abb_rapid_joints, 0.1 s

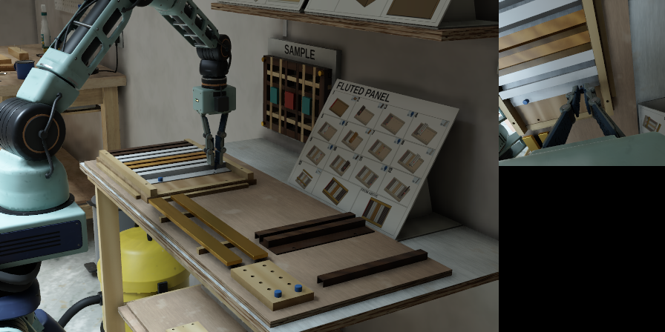R joints -15 38 15 87 -11 56 -57, 533 233 931, 0 0 -100, 100 -1 0, 10. Torso joints 340. Base. Camera -220 -1288 1418, 47 83 -29, 87 -49 0
MoveAbsJ [-14.5,38.3,14.9,86.7,-10.7,56.5,-57.3], vmax, fine, tool0;
g_MoveTo 10.4;
Set_torso [339.7];
Set_base [0.0,0.0,0.0];

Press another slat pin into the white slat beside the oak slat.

MoveAbsJ [-14.8,38.0,14.8,87.5,-11.2,55.6,-57.3], vmax, fine, tool0;
g_MoveTo 0.0;
